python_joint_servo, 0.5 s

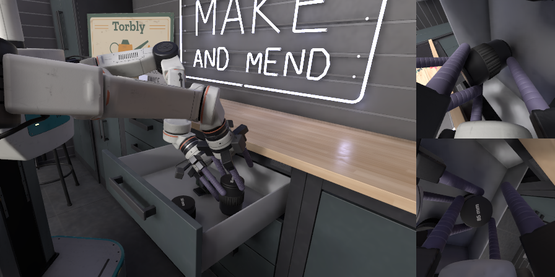R joints 104 40 71 98 -78 -59 133, 715 -87 145, 41 28 -87, 71 50 50, 79. L joints 105 20 54 105 12 42 -2, 685 -88 93, 67 -47 -57, -47 33 -82, 79. Torso joints 599. Camera 655 -704 469, -4 94 -34, 100 6 3
right.servo_j([1.819, 0.691, 1.231, 1.714, -1.364, -1.038, 2.313])
right.gripper.move(0.079)
left.servo_j([1.834, 0.353, 0.945, 1.839, 0.206, 0.731, -0.030])
left.gripper.move(0.079)
torso.move(0.599)

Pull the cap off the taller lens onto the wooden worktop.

right.servo_j([1.855, 0.697, 1.263, 1.710, -1.298, -1.098, 2.306])
right.gripper.move(0.067)
left.servo_j([1.831, 0.356, 0.944, 1.841, 0.205, 0.731, -0.029])
left.gripper.move(0.067)
